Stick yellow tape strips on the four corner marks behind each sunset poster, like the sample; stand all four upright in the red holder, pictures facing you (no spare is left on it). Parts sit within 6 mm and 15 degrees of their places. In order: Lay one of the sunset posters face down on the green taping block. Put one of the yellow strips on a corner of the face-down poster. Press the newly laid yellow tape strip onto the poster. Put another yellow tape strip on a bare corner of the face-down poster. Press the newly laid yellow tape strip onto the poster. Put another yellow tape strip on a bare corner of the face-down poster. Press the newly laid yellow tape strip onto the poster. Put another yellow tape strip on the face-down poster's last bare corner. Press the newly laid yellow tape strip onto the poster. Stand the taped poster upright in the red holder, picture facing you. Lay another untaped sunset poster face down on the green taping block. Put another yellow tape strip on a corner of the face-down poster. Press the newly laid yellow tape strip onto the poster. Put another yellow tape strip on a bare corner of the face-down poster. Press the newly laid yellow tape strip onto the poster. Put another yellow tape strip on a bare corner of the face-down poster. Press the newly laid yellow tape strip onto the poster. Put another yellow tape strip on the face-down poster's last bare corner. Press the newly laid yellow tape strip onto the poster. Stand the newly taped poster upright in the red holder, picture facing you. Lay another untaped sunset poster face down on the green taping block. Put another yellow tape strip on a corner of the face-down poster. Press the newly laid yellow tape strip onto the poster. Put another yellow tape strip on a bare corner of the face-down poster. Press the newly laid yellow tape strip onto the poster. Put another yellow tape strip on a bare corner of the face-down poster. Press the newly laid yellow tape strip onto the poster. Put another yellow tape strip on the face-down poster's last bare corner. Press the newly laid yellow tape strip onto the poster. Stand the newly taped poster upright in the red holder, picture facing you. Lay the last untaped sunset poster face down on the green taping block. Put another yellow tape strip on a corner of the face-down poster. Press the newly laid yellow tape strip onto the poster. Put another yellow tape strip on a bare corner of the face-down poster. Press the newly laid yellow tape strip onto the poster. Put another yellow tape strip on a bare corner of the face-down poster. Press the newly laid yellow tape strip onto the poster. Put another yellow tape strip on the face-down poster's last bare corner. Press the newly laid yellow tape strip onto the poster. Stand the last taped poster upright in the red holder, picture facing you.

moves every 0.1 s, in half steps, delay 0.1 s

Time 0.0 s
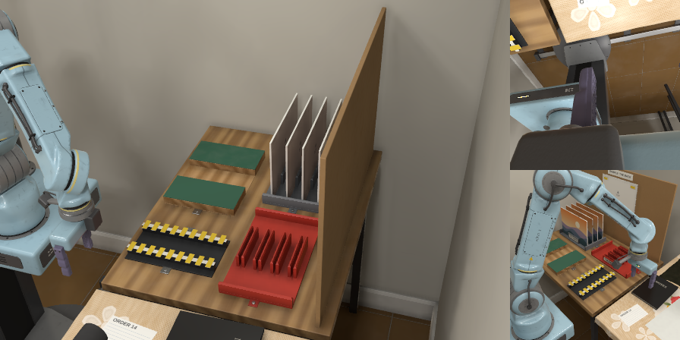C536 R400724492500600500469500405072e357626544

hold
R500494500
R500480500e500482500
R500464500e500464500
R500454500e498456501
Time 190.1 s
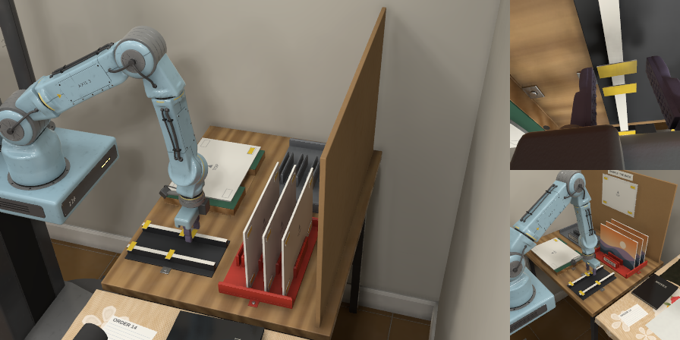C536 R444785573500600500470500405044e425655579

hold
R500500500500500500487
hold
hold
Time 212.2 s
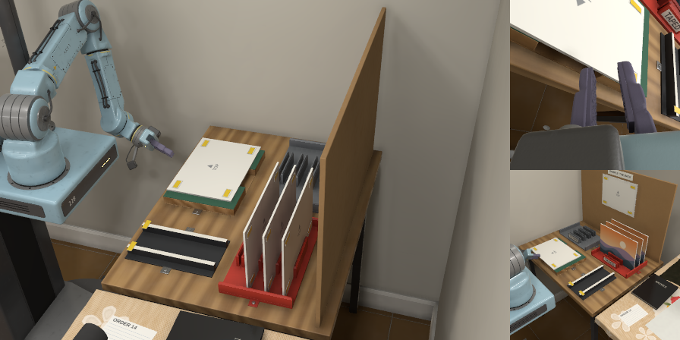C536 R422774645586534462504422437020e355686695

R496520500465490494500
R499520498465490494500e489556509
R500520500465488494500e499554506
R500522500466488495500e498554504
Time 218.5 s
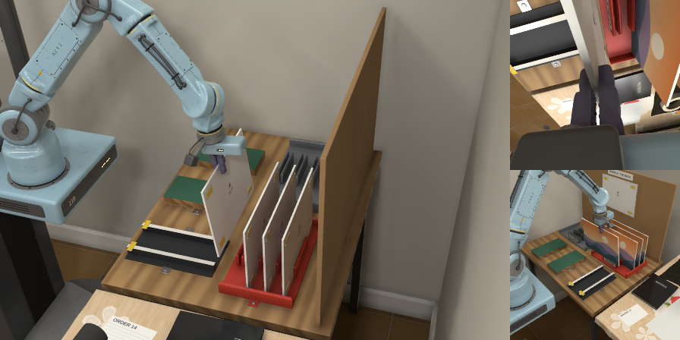C536 R469730559508600497595491470004e407630590

R555508437504500514500
R543506456504500510500
R523504481
R506502494501502502500
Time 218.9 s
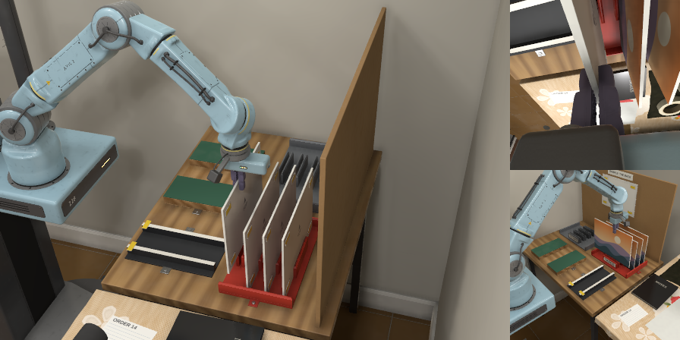C536 R478732549500600500595500470004e415640582

hold
hold
hold
hold
R501510502e507506507
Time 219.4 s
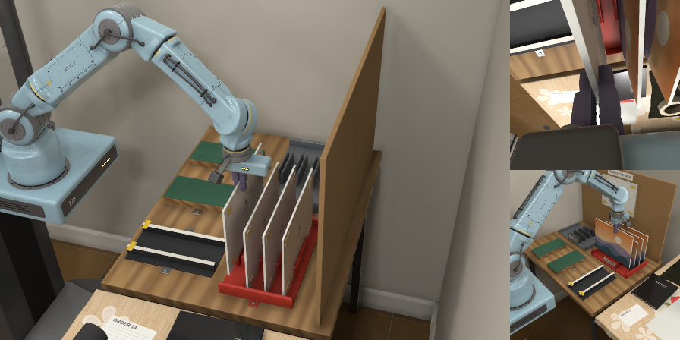C536 R478731549500600500595500469004e416640582

R501522502
R499526503
R497528499
R500536500
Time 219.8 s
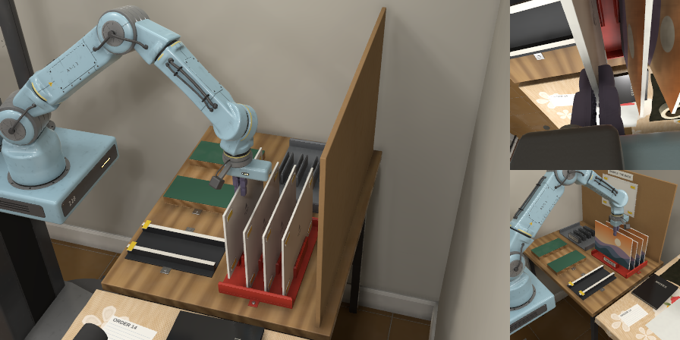C536 R478737549500600500595500469004e418643583

R503542501
R500538500
R500526500
R500512500
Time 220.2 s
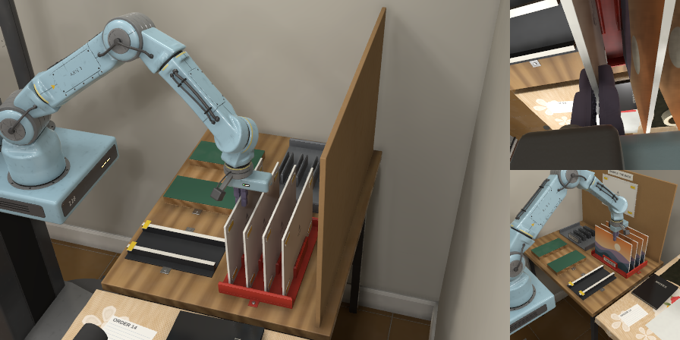C536 R478745549500600500595500469004e420646582

hold
hold
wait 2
R500500500500500500510
R500500500500500500504
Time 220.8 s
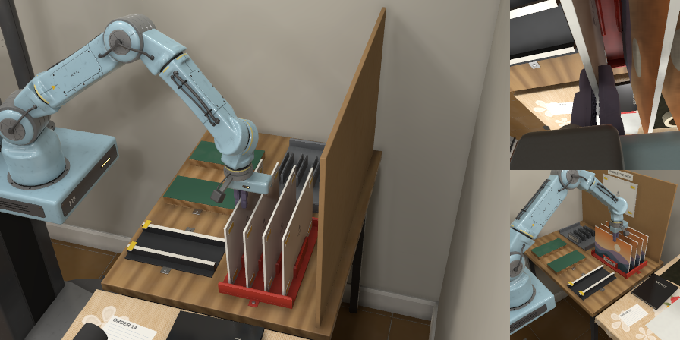C536 R478745549500600500595500469009e420646582

hold
hold
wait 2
R498498501
R497494502
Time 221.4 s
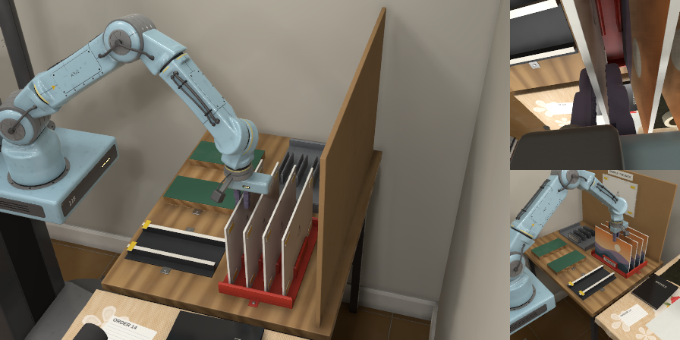C536 R478745549500600500595500469010e420646582

R496480500
R497460499
R488442500500500500540
R471428502500498500540
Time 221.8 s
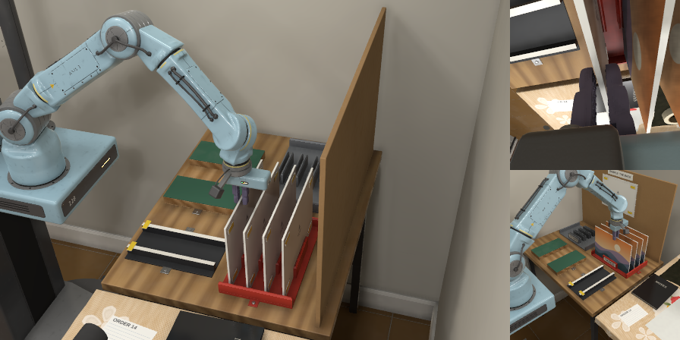C536 R477739549500600500595500469010e417641583

R445434499500500500540e449440516
R419452499500500500540
R404468501500500500535
R399472497
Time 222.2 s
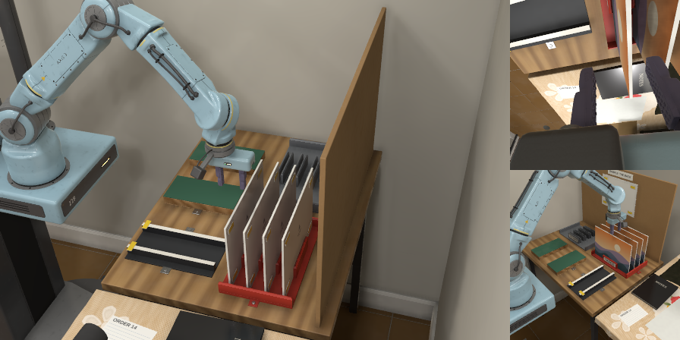C536 R463726549500600500595500470058e403628585

R412474499
R433480499
R458488501
R483496499
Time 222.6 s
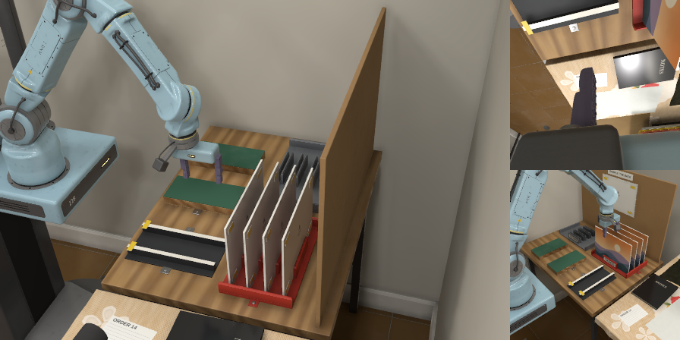C536 R445721549501600500595499469072e392619585

hold
hold
hold
hold
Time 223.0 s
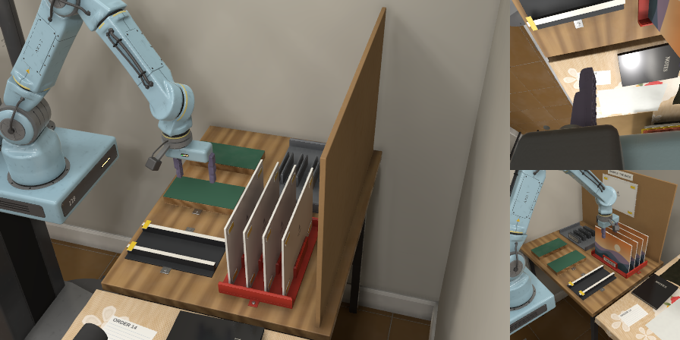C536 R444721549500600500595500470072e392619585

hold
hold
hold
hold
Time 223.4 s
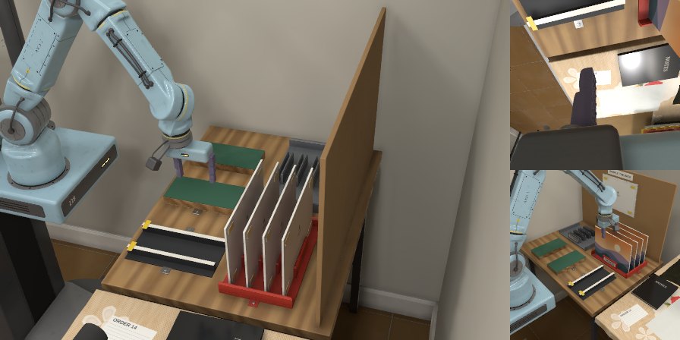C536 R444721549500600500595500470072e392619585

hold
hold
hold
hold
